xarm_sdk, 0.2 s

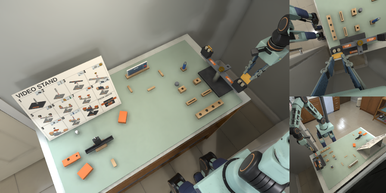R 349 -342 248, 0 3 -100, 100 -3 0, 29. Base. Camera 169 357 987, 40 -25 -88, -52 -85 0
arm.set_servo_cartesian([348.7, -342.0, 248.3, 179.9, -1.5, 88.4])
arm.set_gripper_position(177)
base.move(0.0, 0.0, 0.0)

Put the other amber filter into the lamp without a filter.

arm.set_servo_cartesian([348.9, -341.9, 241.5, 180.1, -1.2, 88.6])
arm.set_gripper_position(0)
base.move(-0.1, 0.0, 0.0)
